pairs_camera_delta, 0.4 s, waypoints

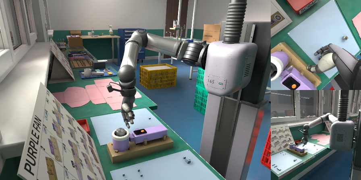R -22 136 759, 28 88 -40, -26 47 84, 26, tips 12 13 104, 13 66 105, 5 37 62, -8 34 55. Base. Camera 448, 1 -94 -35

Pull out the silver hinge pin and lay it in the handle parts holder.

position x=-14 y=+5 z=-18 rotation rx=-20.6 ry=+2.8 rz=-8.3 grip=+1 thumb thumb_x=+0 thumb_y=+0 thumb_z=+0 index index_x=+0 index_y=+0 index_z=+0 middle middle_x=+0 middle_y=+0 middle_z=-1 ring ring_x=+0 ring_y=+0 ring_z=-1 | base forward=+0 left=+0 turn_left=+0.0
